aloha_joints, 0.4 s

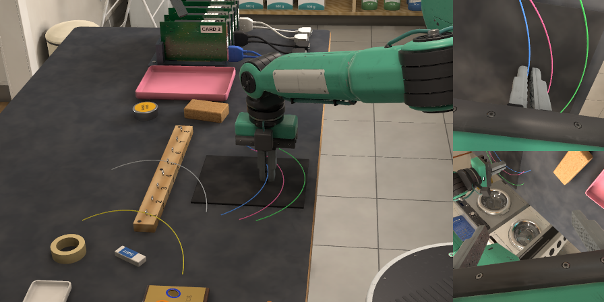R joints 92 76 -82 82 -44 97 -165, 536 -467 252, -9 72 -69, -7 -69 -72, 110. L joints 93 5 -109 85 -85 71 -50, 558 -82 16, 0 -1 -100, -78 63 0, 5. Torso joints 569. Camera 1158 991 795, -37 -78 -51, -89 46 -5
[1.620, 0.079, -1.904, 1.484, -1.490, 1.240, -0.864, 0.04, 1.603, 1.326, -1.431, 1.434, -0.766, 1.698, -2.874, 1.00, 0.569]

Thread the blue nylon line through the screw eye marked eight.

[1.612, 0.094, -1.883, 1.478, -1.466, 1.237, -0.882, 0.00, 1.604, 1.325, -1.431, 1.433, -0.766, 1.699, -2.874, 1.00, 0.569]
